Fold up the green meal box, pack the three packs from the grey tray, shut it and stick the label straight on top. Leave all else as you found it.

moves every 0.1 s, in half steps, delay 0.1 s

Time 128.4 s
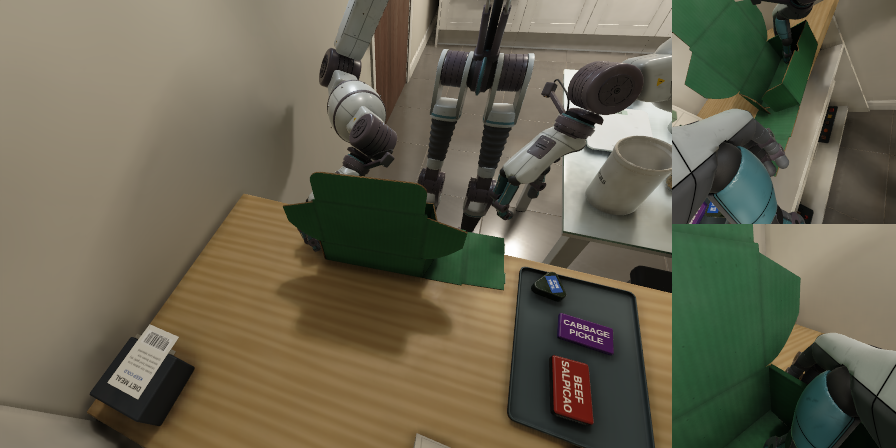C552 R479656361497583444403483481060t522518653i530598655m506599654e488634510 L586650372514598484591494541060t522482653i530402655m506402654e714573384

R500526500 L499540519447522489500
R499526498500500500500 L500542515447522489500
Rt497498501 L500544513447522489500e482552518
Rt495497501 L498548509447520489500e480552518
Rt494496501 L495552504450518488500
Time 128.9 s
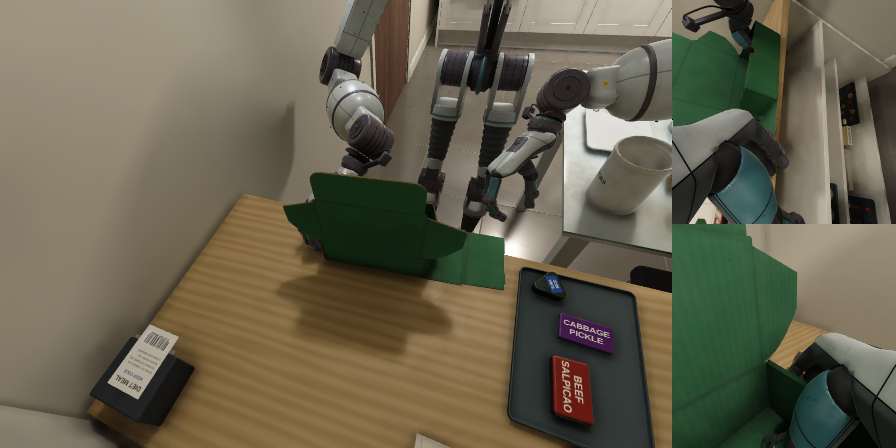C552 R479657362500582443403485480058t526520653i530598655m506599654e488634511 L586659375516579441597499525060t522482653i530402655m506402654e710585388

R500520494t493495500 L492562494464508490500
Rt492495500 L484566482480498496500
Rt491495500 L482546466
Rt491494500 L481518451e481500487
Rt490494500 L484500446e488486481
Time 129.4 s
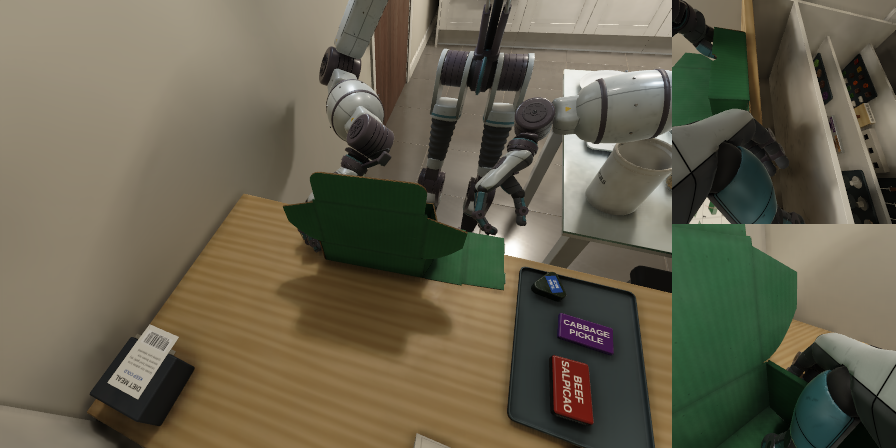C552 R479657361500582443403486480058t524520653i530598655m506599654e488634511 L584671370517564425598499522060t522482653i530402655m506402654e703595390

Rt490493500 L486498452e490486482
L489498470
Rt490493500 L495498485
Rt489492500
hold
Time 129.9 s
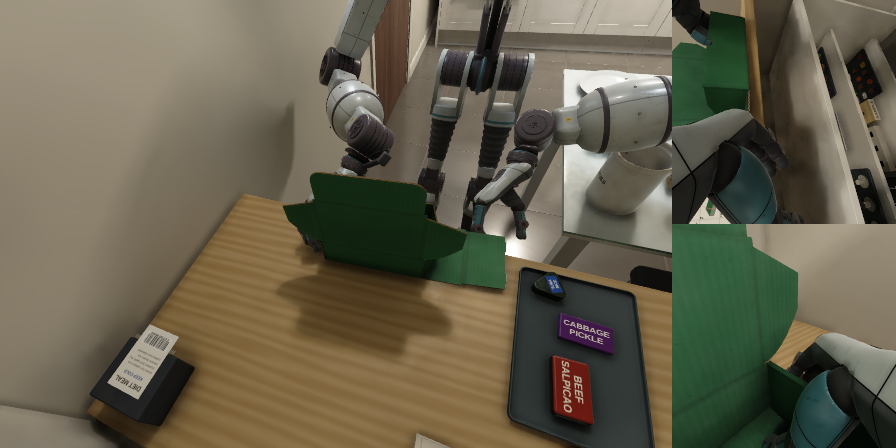C552 R479657361500582443403486480058t524520653i530598655m506599654e489634511 L582671363517564425598499522060t522482653i530402655m506402654e702593388

Rt488492500
Rt488491500 Lm499499500
R501524498t488491500 L499496496
R501528498t488491500 L500480494502502499500
R501532498t487491500 L501462489502504499500
Rt487490500 L500448487504508501500
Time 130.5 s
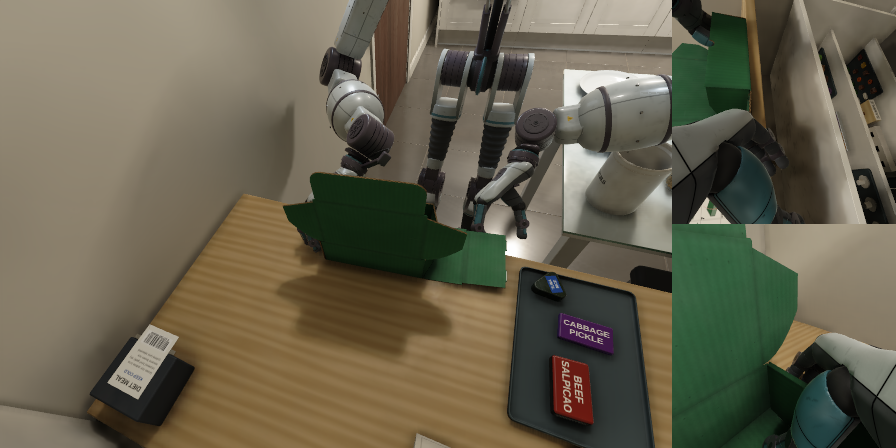C552 R479657361500582443403486480059t523519653i530598655m506599654e489634511 L582668363516564425598499521060t522482653i530402655m506401654e704590387

L499442488506512500500
Rt486489499 L496438487507516502500e528442483
L490436486509518503500
Rt485488498 L483436486512518505500m500499500
Rt484488498 L480440487514520506500
